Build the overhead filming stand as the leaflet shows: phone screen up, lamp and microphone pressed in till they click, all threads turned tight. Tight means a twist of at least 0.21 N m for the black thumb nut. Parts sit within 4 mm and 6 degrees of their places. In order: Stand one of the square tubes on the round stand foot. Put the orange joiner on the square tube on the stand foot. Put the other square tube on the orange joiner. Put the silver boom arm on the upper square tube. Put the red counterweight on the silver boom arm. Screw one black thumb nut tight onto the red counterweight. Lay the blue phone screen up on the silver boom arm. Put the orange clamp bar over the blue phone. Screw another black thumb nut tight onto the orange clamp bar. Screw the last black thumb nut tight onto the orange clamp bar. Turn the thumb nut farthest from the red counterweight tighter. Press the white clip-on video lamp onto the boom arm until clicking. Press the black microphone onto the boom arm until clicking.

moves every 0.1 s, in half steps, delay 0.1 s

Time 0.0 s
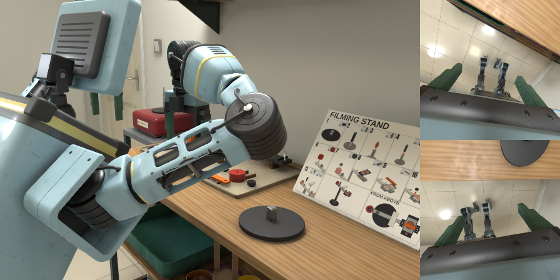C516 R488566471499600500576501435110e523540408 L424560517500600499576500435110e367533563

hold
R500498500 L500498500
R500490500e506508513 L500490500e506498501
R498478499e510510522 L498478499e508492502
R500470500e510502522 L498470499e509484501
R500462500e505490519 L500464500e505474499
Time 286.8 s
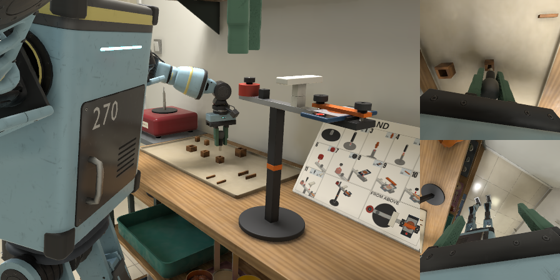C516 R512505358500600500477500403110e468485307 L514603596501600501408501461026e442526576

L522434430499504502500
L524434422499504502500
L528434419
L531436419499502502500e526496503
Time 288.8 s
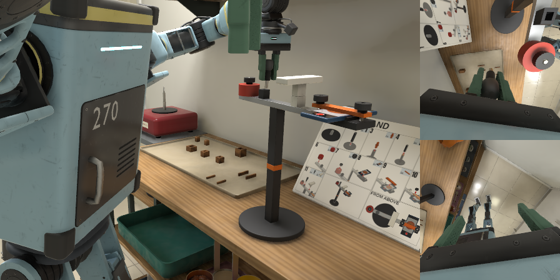C516 R512505358500600500477500403110e468485307 L544529514499600502405499469026e491500566

L500448408500504500500
L489466408
L475488412500502500500e535468460
L465508424499504502500e522480474
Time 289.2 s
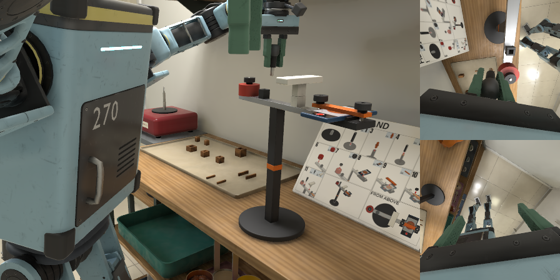C516 R513505358500600500477500403110e468485307 L543520494498600502404499471026e503491555

L462518441e514490483
L473518463
L488510484
L498502496
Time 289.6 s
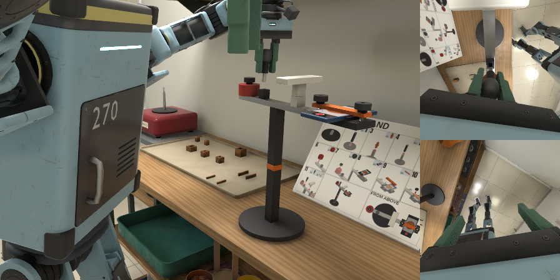C516 R512505358500600500477500403110e468485307 L537523483498600502404499473026e507488551

L500500500
hold
L502502501501500498500
L503506499500500496500
L503512499499500495500
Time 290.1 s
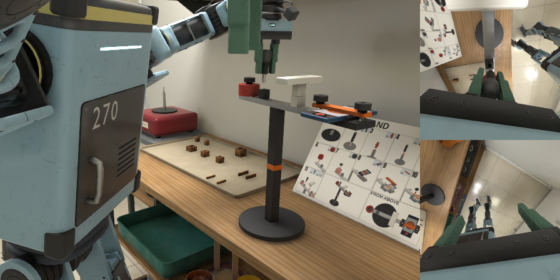C516 R512505358500600500477500403110e468485307 L537523483498600502404499473026e507488551

L502518501499500495500
L502518501
hold
hold
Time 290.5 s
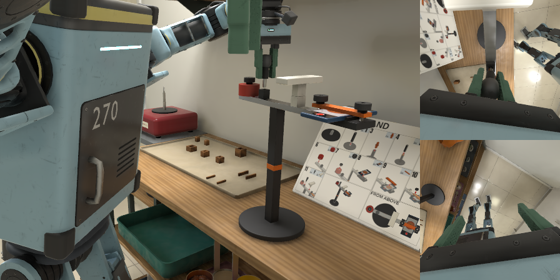C516 R512505358500600500477500403110e468485307 L537527483501600502404502473026e506490552

hold
L500502500
L502504501501502498500
L502506501
